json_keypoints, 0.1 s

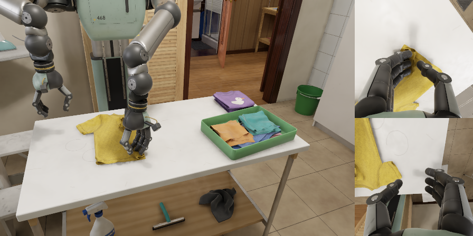R 457 -283 919, 0 1 -100, 0 -100 -1, 49, tips 0 -35 145, 23 32 147, 0 32 147, -23 32 147. L 670 -46 836, 8 -15 -98, 48 -86 17, 11, tips 0 15 145, 23 -13 147, 0 -13 146, -23 -13 147. Base. Camera 1362 -164 1374, -80 32 -51, 35 94 3
{"right": {"points": [457.3, -283.4, 1038.7, 456.8, -248.1, 918.9, 456.8, -317.4, 918.5], "thumb": [0.0, -34.6, 145.1], "index": [23.0, 32.4, 146.6], "middle": [0.0, 32.4, 146.8], "ring": [-23.0, 32.4, 146.8]}, "left": {"points": [660.6, -27.7, 954.7, 677.6, -59.5, 839.2, 663.1, -33.1, 833.8], "thumb": [0.0, 15.0, 145.2], "index": [23.0, -12.8, 146.5], "middle": [0.0, -13.3, 146.5], "ring": [-23.0, -12.8, 146.6]}, "base": [0.0, 0.0, 0.000]}

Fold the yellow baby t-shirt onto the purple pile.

{"right": {"points": [457.3, -283.3, 1038.7, 456.8, -248.3, 918.8, 456.8, -317.2, 918.5], "thumb": [0.0, -35.1, 145.1], "index": [23.0, 32.1, 146.6], "middle": [0.0, 32.1, 146.8], "ring": [-23.0, 32.1, 146.8]}, "left": {"points": [662.1, -28.7, 955.3, 681.0, -64.4, 840.8, 663.7, -33.1, 834.0], "thumb": [0.0, 19.0, 145.2], "index": [23.0, -17.9, 146.5], "middle": [0.0, -17.3, 146.5], "ring": [-23.0, -17.8, 146.6]}, "base": [0.0, 0.1, 0.000]}
